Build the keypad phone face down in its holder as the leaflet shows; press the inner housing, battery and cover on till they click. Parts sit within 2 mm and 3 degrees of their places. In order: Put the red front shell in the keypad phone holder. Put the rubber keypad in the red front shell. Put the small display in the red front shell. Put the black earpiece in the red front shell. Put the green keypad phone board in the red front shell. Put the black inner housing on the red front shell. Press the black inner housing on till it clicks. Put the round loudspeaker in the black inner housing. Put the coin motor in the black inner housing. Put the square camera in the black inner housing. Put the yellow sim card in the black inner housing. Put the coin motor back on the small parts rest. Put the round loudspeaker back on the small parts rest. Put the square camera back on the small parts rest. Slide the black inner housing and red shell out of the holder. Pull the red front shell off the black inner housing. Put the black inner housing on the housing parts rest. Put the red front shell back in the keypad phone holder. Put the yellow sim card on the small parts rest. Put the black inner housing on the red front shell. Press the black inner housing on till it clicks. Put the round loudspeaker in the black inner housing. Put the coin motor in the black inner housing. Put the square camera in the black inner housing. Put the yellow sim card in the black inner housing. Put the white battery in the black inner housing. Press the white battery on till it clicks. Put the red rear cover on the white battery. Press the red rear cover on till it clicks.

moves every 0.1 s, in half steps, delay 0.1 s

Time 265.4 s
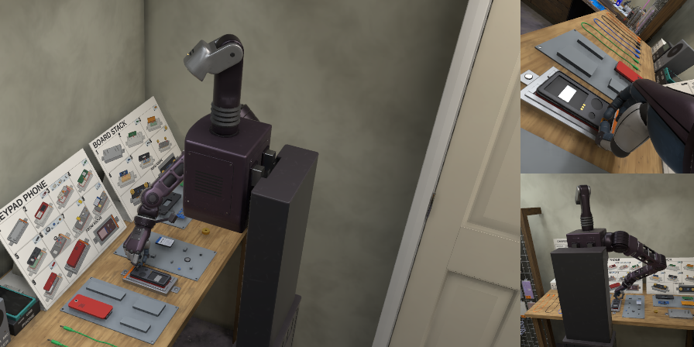C532 R438798588509599495460499408000t514529591i515547592m505536558r492535551l482533547e483715644

R543500550
R545502551
R545506548
R543512547
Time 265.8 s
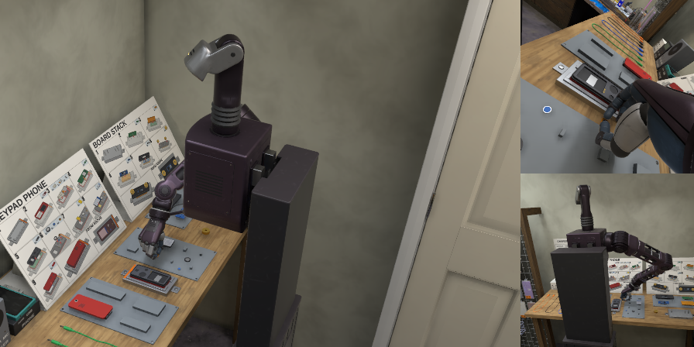C532 R449798600509599495460499408000t514529591i515547592m505536558r492535551l482533547e496711649

R535522538
R524528527
R513528513
R503522503
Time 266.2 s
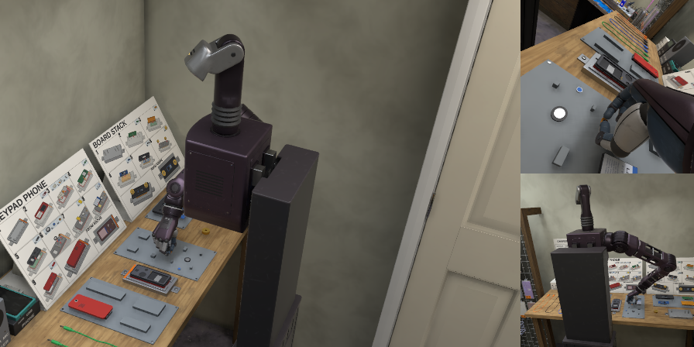C532 R455802608509599494460498408000t514529591i515547592m505536558r492535551l482533547e500711649

R499512499
R500504497
hold
hold
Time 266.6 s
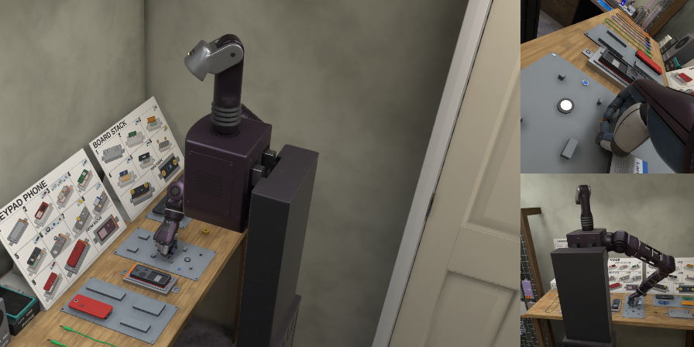C532 R456805608509599494460499408000t514529591i515547592m505536558r492535551l482533547e500713648

R500500500
R499502499
R499504499
hold
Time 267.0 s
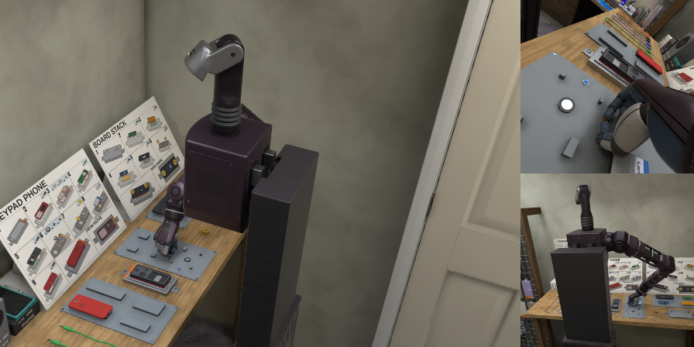C532 R456806608509599495460499408000t514529591i515547592m505536558r492535551l482533547e500713648

R500500497
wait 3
Rt500502499i500498499
Rt500499500i500499500
Rt500498500i500502500
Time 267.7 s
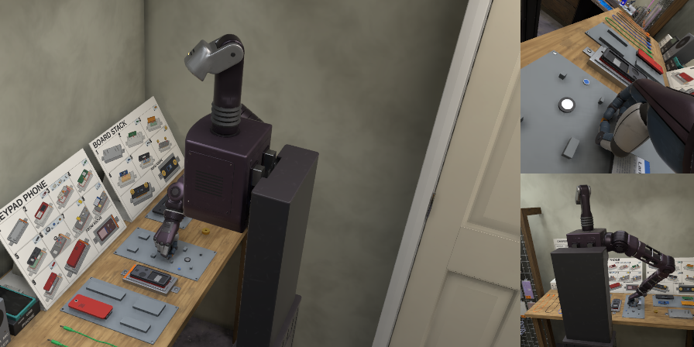C532 R456806608509599495460499408000t514529591i515547592m505536558r492535551l482533547e500714648

Rt500495500i499505500
Rt500497500i499507500m500500501r500500501l500500501
Rm500500502r500500502
Ri500502499l500500501
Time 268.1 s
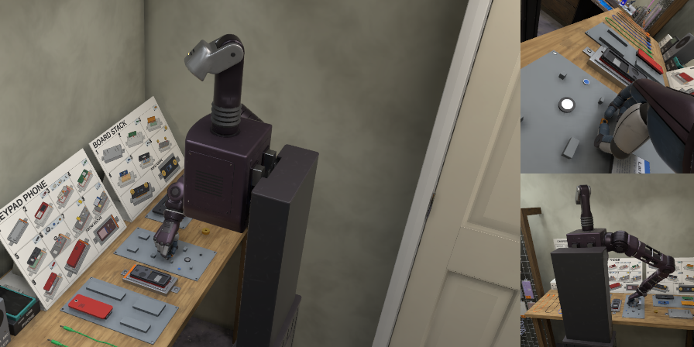C532 R456806608509599495460499408005t514526591i515551592m505536558r492535551l482533547e500714648

Rm500500503r500500502l500500501
Rm500500503l500500501
Rr500500502l500500501
Rl500500501
Rr500499501l500500501
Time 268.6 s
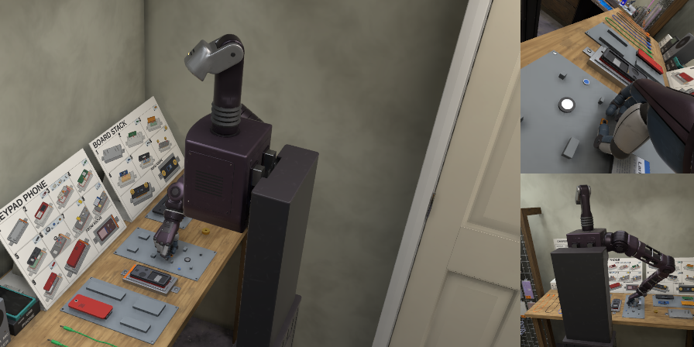C532 R456806608509599495460499408006t514525591i515553592m505536562r492535555l482533549e500714648

hold
R500490497
R500474497e501478513
R496456487501498501500e498468518
R488440470503496506500
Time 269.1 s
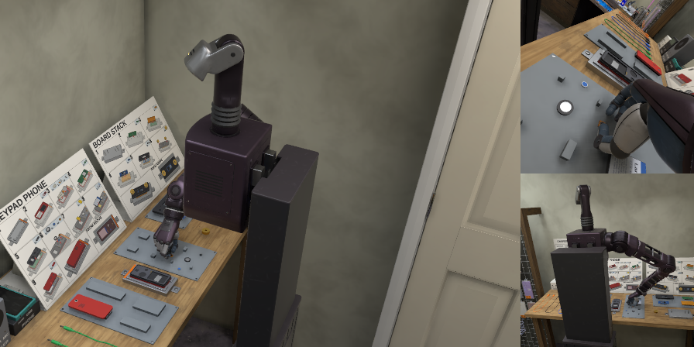C532 R456802608509599495460499408006t514525591i515553592m505536562r492534555l482533549e500710650

R476444447503494506500
R467462423503494506500
R461478412504494507500
R461488409504494507500
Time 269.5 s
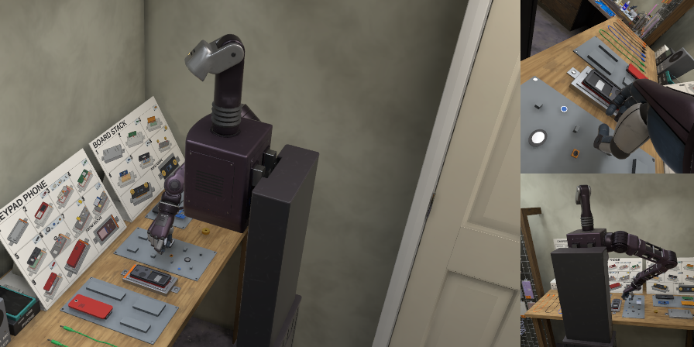C532 R451793598505600497464499407006t514525591i515553592m505536562r492534555l482533549e496707651

R467492421503496506500
R475494440501498504500
R485498465
R494500483
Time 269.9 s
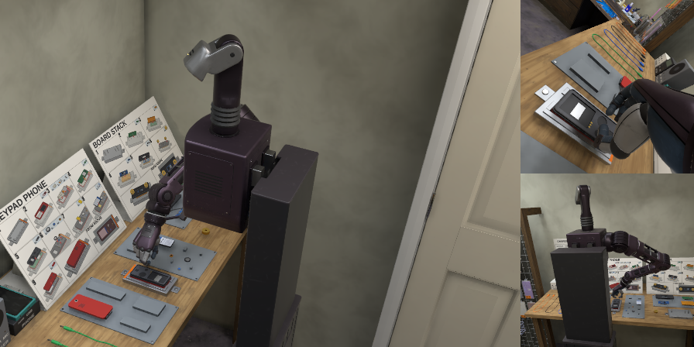C532 R443791581501600500467500406006t514525591i515553592m505536562r492534555l482533549e487715646

hold
hold
hold
Rt501500501i500501502m500500501
Rt501494507i499508509m499501510
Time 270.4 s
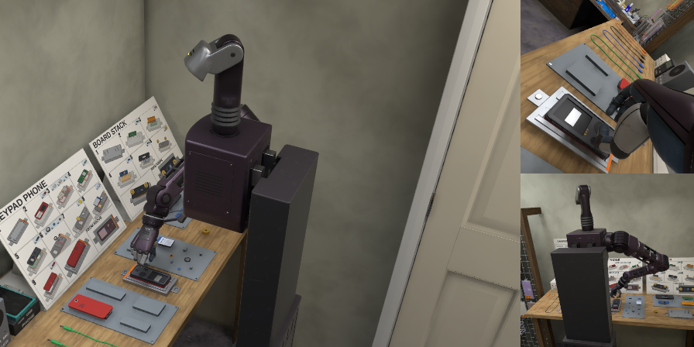C532 R443791580500600500467500406006t514525591i515553592m505536562r492534555l482533549e487715645

Rt500481513i500522513m499510527
Rt499470512i503528510m499534539
Rt499473505i503525503m500550530
Rt498484499i504513499m501538513
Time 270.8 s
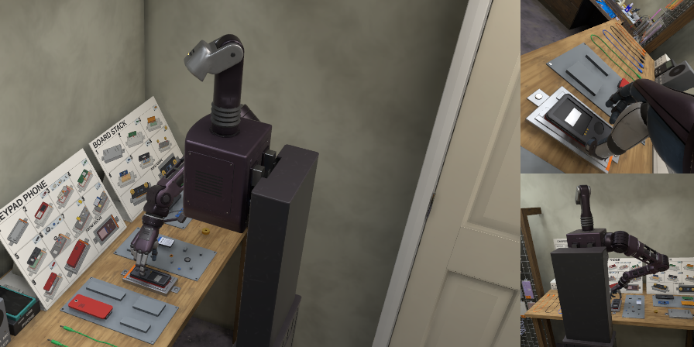C532 R443791580500600500467500406054t514501605i516580606m504556599r492534555l482533549e487715645

Rt499492498i503505499m501523501
Rm501509500
hold
Rt500509501i501493501m500493500
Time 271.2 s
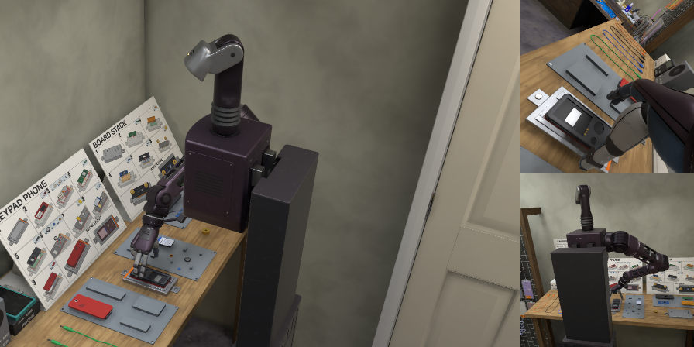C532 R443791580500600500467500406080t513490603i519589604m505589605r492534555l482533549e487715645

R503504497i501488501m500488500
R507510496t500508501i500487500m500489500
R509516494t500506500i500496500m500495500
R509518494t500506500i500497500m500495500
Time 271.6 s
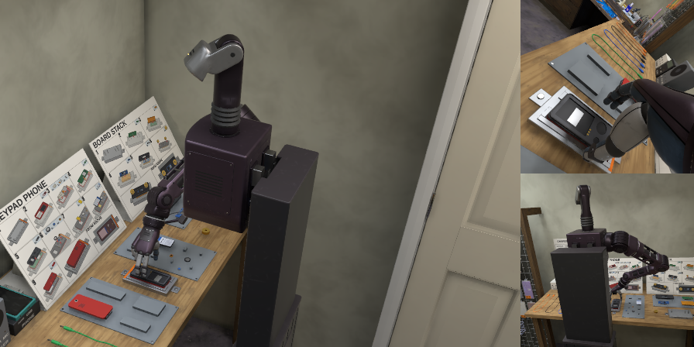C532 R444792580500600500467500406065t513499604i520576605m505578605r492534555l482533549e487715645

R507516496t500514500i500494500m500494499r500500499
R503514497501500501500t500502500i500498500m500498500r500500501
R501514499
R500512497r500500501
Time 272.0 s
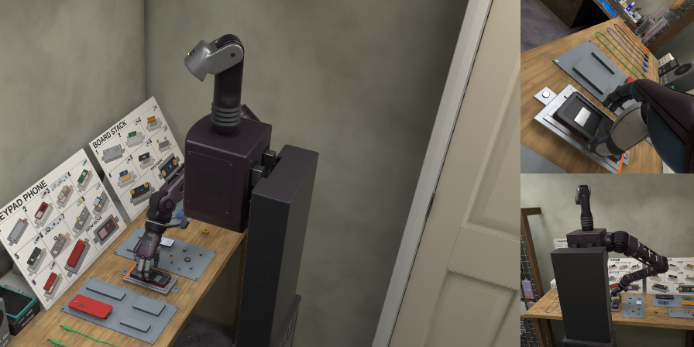C532 R445796580500600500467500406053t513508604i520573605m505574605r492534555l482533549e488717644

R500508497
R500506497
hold
hold
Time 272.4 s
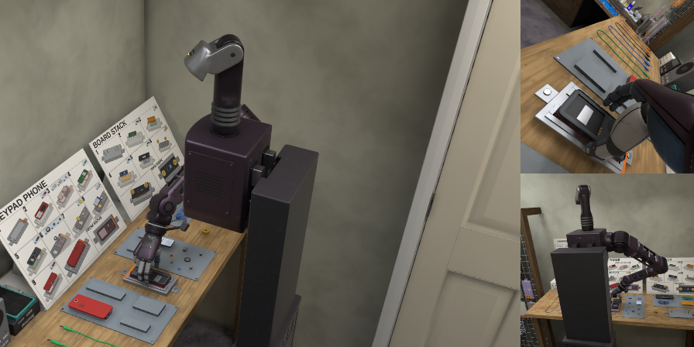C532 R445798579500600500467500406057t513504604i520574605m505574605r492534556l482533549e488718643

hold
R500504500497500494500
R499508499494500489500
R496508499493500487500e476494498
R497506500493500490500e479494498
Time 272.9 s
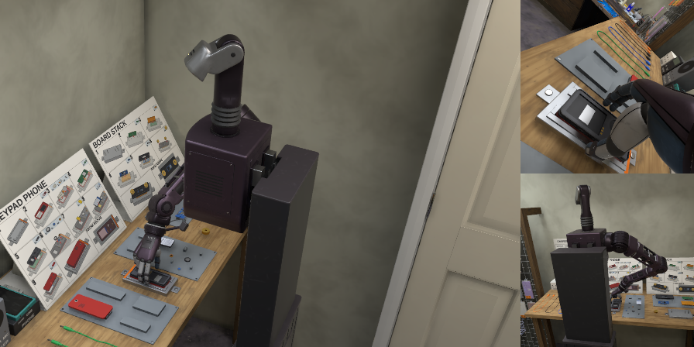C532 R445799579504600498467499406057t513504604i520574605m505574605r492534556l482533549e486718643

hold
R500500497499500499500
hold
hold
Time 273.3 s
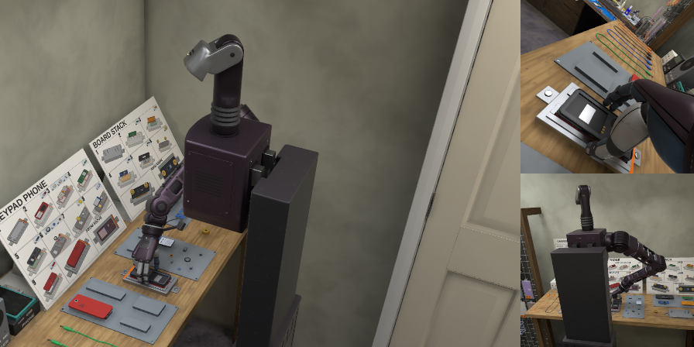C532 R445799579508599494467498406057t513504604i520574605m505574605r492534556l482533549e483717643

Rt500506500i500496500m500495500
hold
Rt500506500i500496500m500495500
Rt500505500i500495500m500500499
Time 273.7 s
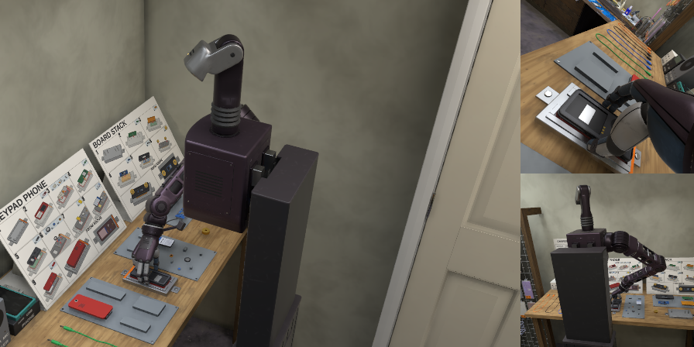C532 R445799579508600494467498406049t513509604i520570605m505572606r492534556l482533549e483717643

Rt499500500
Rt501517497i499492499m500491498r500500498
Rt503536490i498483497m499482496l501500498
Rt505548479i498475494m499477493r500500497
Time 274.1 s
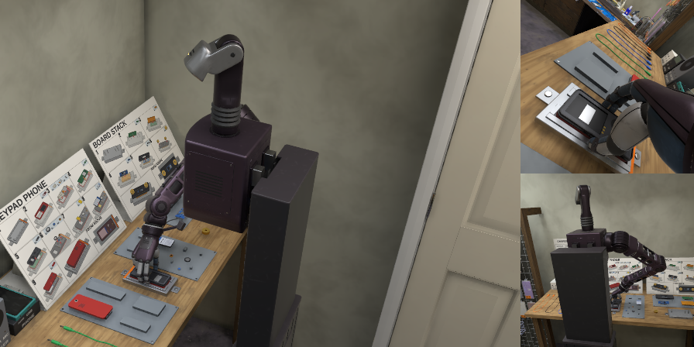C532 R445799579508599494467497406044t513512604i520568605m505568604r492534555l482533549e483717643

Rt505546480
Ri498474494m500478494r500500498l500500498
Rt505545479i498474493r500500498
Rt505546478m499477493r500500498l500500498
hold
Ri498473493r500500498l500501498
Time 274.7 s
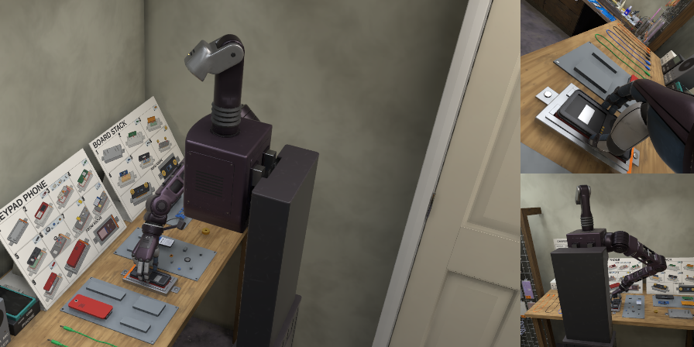C532 R445799580508600494467497406040t513514604i520567605m505567604r492533551l482533545e483717643

hold
R499504496
Rr500501498l500501499
R499502493
hold
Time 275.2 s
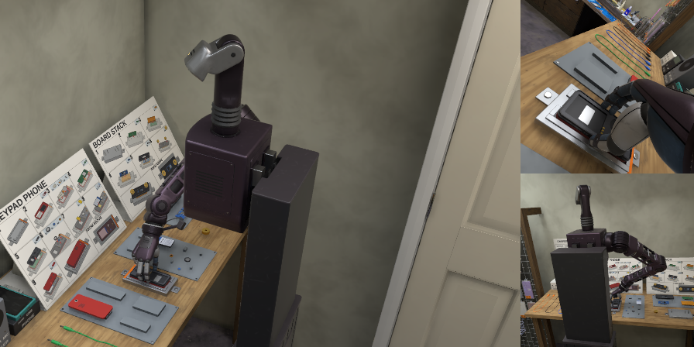C532 R445799579508600494467498406040t513514604i521567605m505566604r492534548l482535544e483717643

R499502493
R499500493i497474493r499501499l500500499
hold
hold
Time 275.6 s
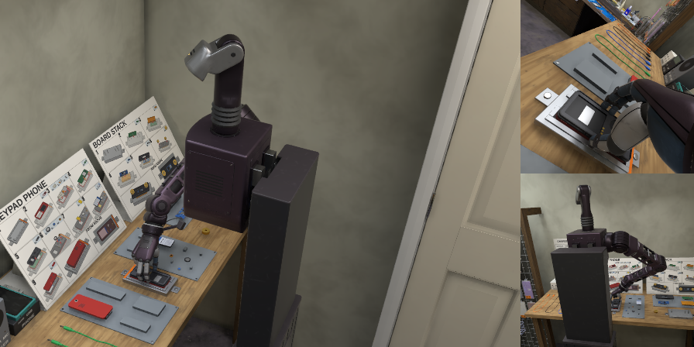C532 R445798579508600495467498406040t513513604i521566605m504566605r492535547l482535543e483717643

R497498494
hold
hold
hold
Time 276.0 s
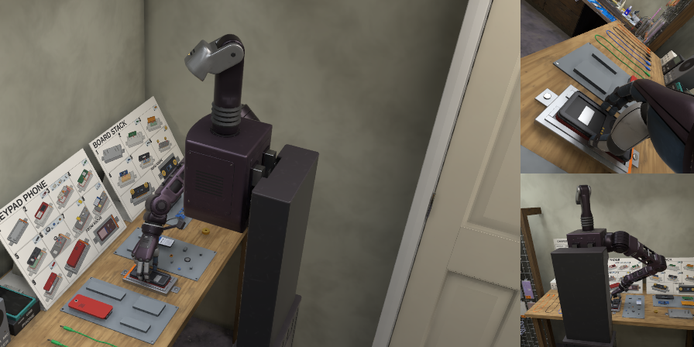C532 R445798579509599494467498406037t513514604i520562605m504566606r491535547l482535543e483717643

hold
Rt505543481i498482495m501479492r500501500l500500501
R499502496t502524494i499493499m501490496r500500501l500500502
R500502497t501500500i499507500m501503499r500499505l500499504
R500502497t500491500i500511500m501508499r500498508
R500502497t500489500i500513500m501508500l500499503
Rt500490500i500511500m500506501
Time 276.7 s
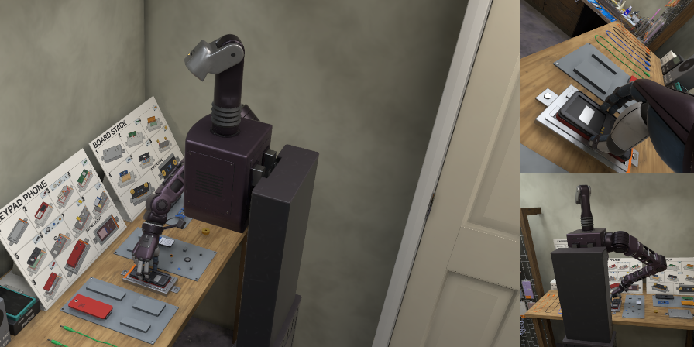C532 R445798579508599494467497406044t513511604i520567605m505570605r491534552l481534546e483717643

R499498499t500496500i500503500m500502500
Rt500501500i500499500m500499500l501500501
Rt500502500m500499500l501500501
R501498499i500498500
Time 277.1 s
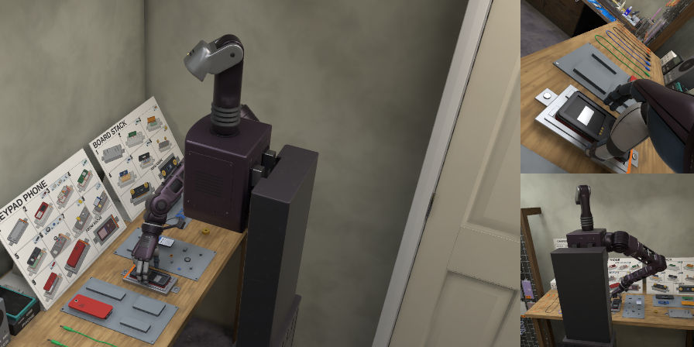C532 R445798579508599494467498406059t513504604i520575605m505575605r491533555l482534548e483717643

Rl500500501
hold
hold
R500504497501500501500
R500508497503500506500
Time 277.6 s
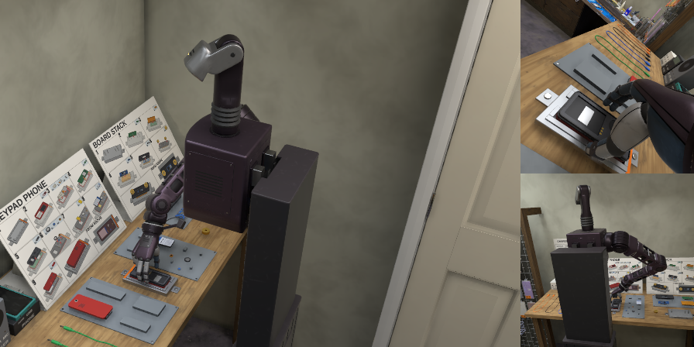C532 R445798579508600495467498406057t513504604i520574605m505574605r491533555l482534549e483716643

R500510497503500506500
R500508497503500506500
hold
hold
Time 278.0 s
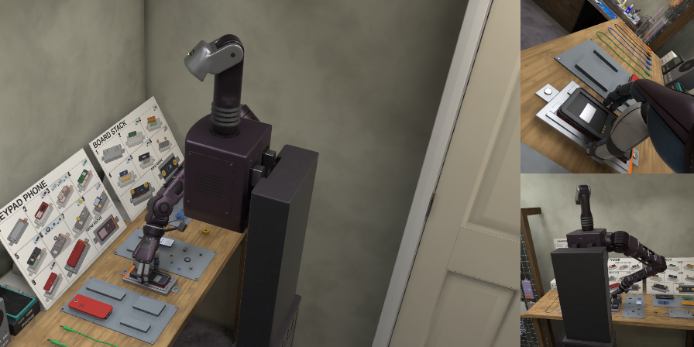C532 R445800579504600496467498406057t513504604i520574605m505574605r491533555l482534549e484717643

hold
Rt500505500i500494500m500495500l501499501
hold
Rt500505500i500494500m500495500
Rt500505500i500495500m500499500
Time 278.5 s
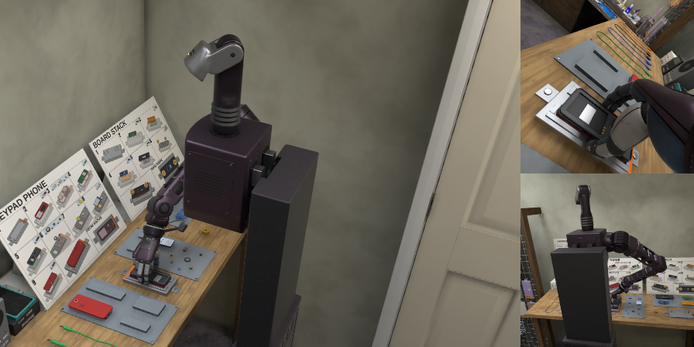C532 R445800579504600496467498406050t513508604i520569605m505572605r491533555l482533550e484717643

Ri500500501
Ri500498500m500498499
Rt500508499i499495499m500495499r500501498l500500498
Rt501510499i499493499m500493499r500500497
Rl501500498
Rt501510499m500493499r500500498l501500498
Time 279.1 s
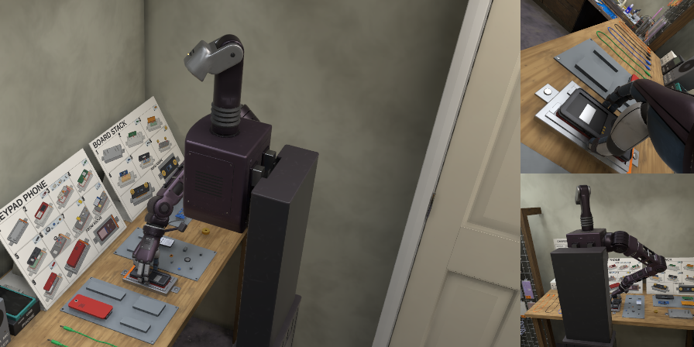C532 R445800579504600496467498406047t513510604i520569605m506571605r491533553l483533547e484717643

Rr500500498
Rr500500498l500500498
hold
Rr500500498l500500498
R501498499
R501496499r500501498l500501498
R499496499
